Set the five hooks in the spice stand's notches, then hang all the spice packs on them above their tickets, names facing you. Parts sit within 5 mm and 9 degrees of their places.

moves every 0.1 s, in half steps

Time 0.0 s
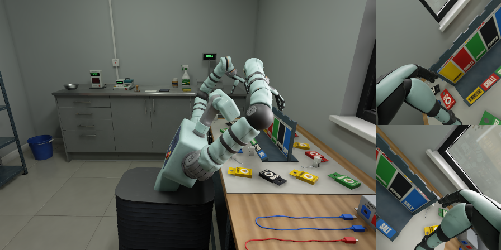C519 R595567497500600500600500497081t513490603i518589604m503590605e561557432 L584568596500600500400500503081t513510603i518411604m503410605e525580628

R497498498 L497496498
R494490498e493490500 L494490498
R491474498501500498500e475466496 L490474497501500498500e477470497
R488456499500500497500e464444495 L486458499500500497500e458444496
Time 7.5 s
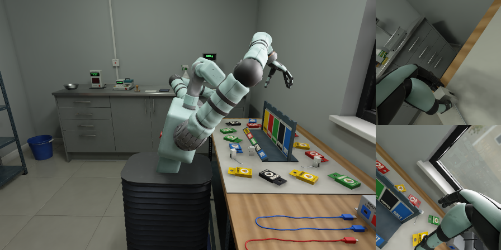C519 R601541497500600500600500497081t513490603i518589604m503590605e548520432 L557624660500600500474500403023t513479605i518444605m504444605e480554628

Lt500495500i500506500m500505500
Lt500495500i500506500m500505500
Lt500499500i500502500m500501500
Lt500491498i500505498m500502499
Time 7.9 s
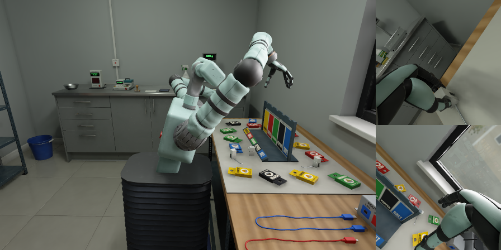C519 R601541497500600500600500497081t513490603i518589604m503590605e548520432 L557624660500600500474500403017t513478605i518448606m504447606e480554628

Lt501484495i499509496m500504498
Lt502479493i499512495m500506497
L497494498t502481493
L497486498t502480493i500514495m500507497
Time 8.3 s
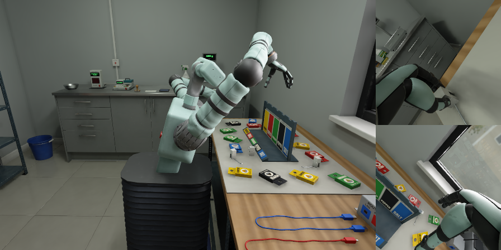C519 R601541497500600500600500497081t513490603i518589604m503590605e548520432 L557624660500600500474500403015t513475605i517448605m503448605e480554628

L500476497
L506462489502504501500
L516452479502512501500
L531450466502520501500
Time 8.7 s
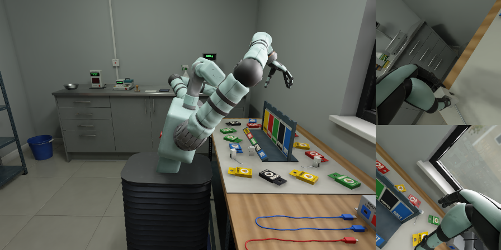C519 R601541497500600500600500497081t513490603i518589604m503590605e548520432 L559617658500600501470501405015t513476605i519449605m503448605e479553627

L544450453503528502500
L553452445504534501500e522510514
L556454440504536501500e529512517
L556456440506538502500e537508518
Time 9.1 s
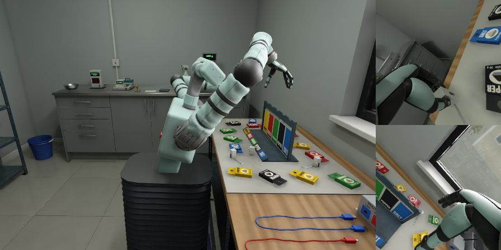C519 R601541497500600500600500497081t513490603i518589604m503590605e548520432 L570607647499600504448503414015t513476605i519449605m503448605e484554630

L556456440506538502500e542508517
L557454438506538502500
L557454438506536502500
L559454437506536502500
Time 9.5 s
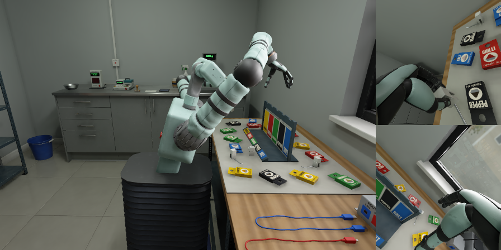C519 R601541497500600500600500497081t513490603i518589604m503590605e548520432 L583598634498600510426505433015t513476605i519449605m503448605e494556633

L560452435504538501500
L561452433504538501500
L562450432504536501500
L564448433502536501500
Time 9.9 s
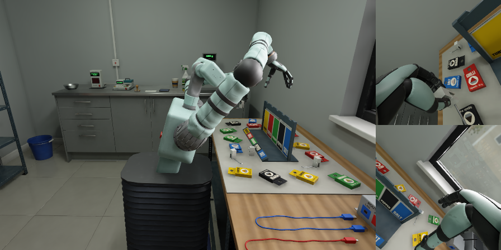C519 R601541497500600500600500497081t513490603i518589604m503590605e548520432 L597588620500599514410506456015t513476605i519449605m503448605e510558636

L565448431499536502500
L564446433497534500500
L564444433494530501500e594502479
L562444432492530501500
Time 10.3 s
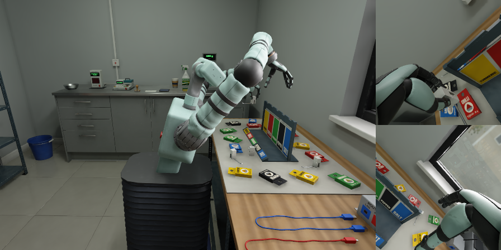C519 R601541497500600500600500497081t513490603i518589604m503590605e548520432 L613577606501599511402503480015t513476605i519449605m503448605e530560633

L560446435490528500500
L557462443487524500500
L548482454489520501500
L532496469492514501500
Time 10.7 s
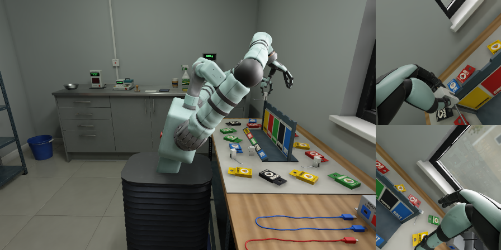C519 R601541497500600500600500497081t513490603i518589604m503590605e548520432 L625569593500600502400500499015t513476605i519449605m503448605e546559626

L518504483496506499500
L506502492497502498500
hold
hold
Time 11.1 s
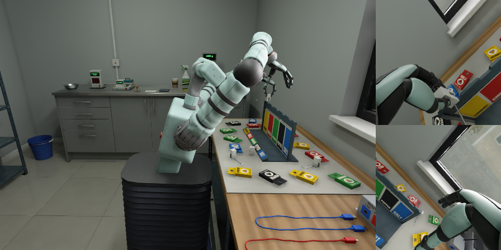C519 R601541497500600500600500497081t513490603i518589604m503590605e548520432 L628570591501600500400501502015t513476605i519449605m503448605e548560626

hold
hold
hold
L497500498503500500500
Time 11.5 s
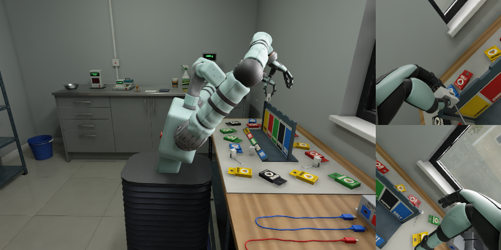C519 R601541497500600500600500497081t513490603i518589604m503590605e548520432 L628570591501600500400501502015t513476605i519449605m503448605e548560626

L498502496
L499506494503500500500t503480493
L499510494504498501500
L498510496
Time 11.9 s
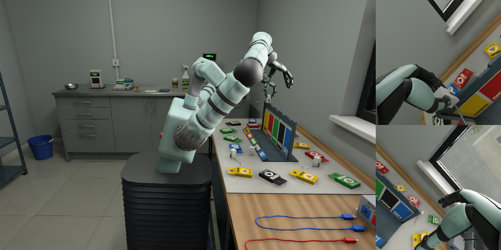C519 R601541497500600500600500497081t513490603i518589604m503590605e548520432 L628573591500600502400500502015t513476605i519449605m503448605e548561626

L497510498
L497512498
L497514498
L498518499
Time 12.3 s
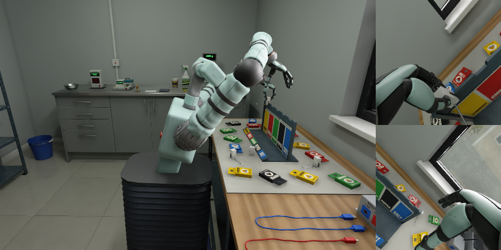C519 R601541497500600500600500497081t513490603i518589604m503590605e548520432 L628577590500600503400500501015t513476605i519448605m503448605e547562626

L498518499
L497516498
L497514498t502485495i498510497m501505498
L497508498t501495499i499503499m500502499
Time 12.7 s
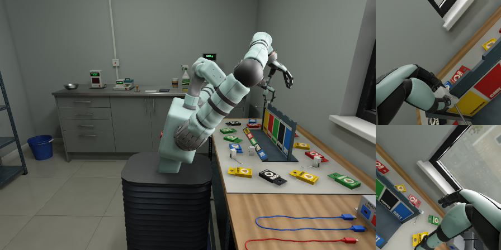C519 R601541497500600500600500497081t513490603i518589604m503590605e548520432 L628581590500600503400500501015t513476604i518448605m504448605e546563627

L497502498t500501500i501500500m500499500
Lt500501500i501499500
L498500499t500502500i501498500m500498500
L498500499t500502500i500498500m500497500
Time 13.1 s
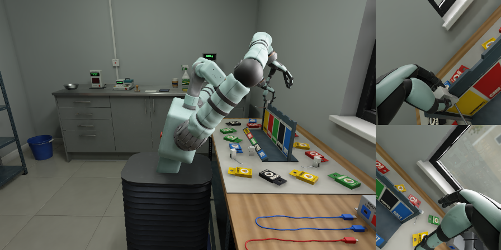C519 R601541497500600500600500497081t513490603i518589604m503590605e548520432 L628582591500600503400500501020t513478605i519446606m503446605e546563628

Lt500505500i500494500m500494500
Lt500508500i499491500m500492500
Lt500506500
Lt500503500m500496500
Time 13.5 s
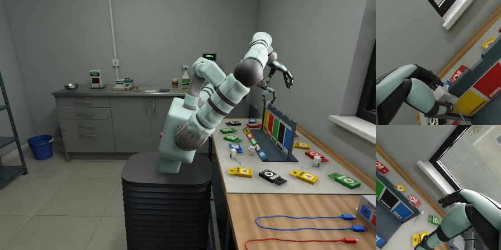C519 R601541497500600500600500497081t513490603i518589604m503590605e548520432 L628582591500600503400500501034t513485605i518438606m503438605e546563628

hold
R497500490 L497490498
R497508475500500497500 L497482498
R501518453500500493500 L495472494501502498500
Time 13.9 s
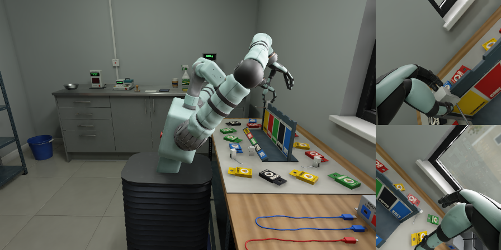C519 R601543494502600500600498497081t513490603i518589604m503590605e548521429 L628580591500600503400500502035t513485605i518437606m503437605e546563627

R505530428500500490500 L488462486501506498500
R507540412500500487500 L478462476500512500500
R510544404500500487500 L465470463500522500500
R511544403500500487500 L452478454500528500500t500502500i500498500m500498500
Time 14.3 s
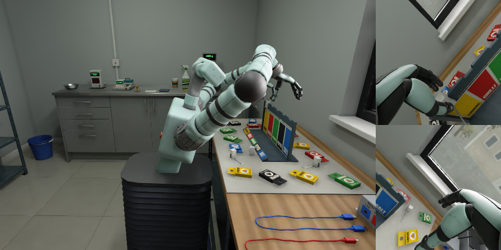C519 R604552474512599500599488498081t513490603i518589604m503590605e545528411 L623573584501600503401501514035t513485605i518437606m503437605e546561627

R509544403498500486500 L445488447499532502500
R509546403498500486500 L440494444499536502500
R511546403500500487500 L441498442499538502500
R511546403500502487500 L445504440499536502500
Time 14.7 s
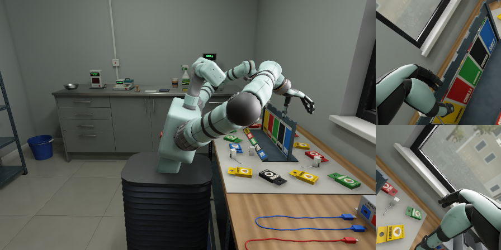C519 R607563453522598500598478498081t513490603i518589604m503590605e536540393 L611573572502600502408501540039t513486605i518435606m503435605e542560629

R511546403500502487500 L449510438499536502500
R511546403498500486500 L456514436499536502500
R510546404498500486500 L462516431499538502500
R509544406500500487500 L466518429499538502500
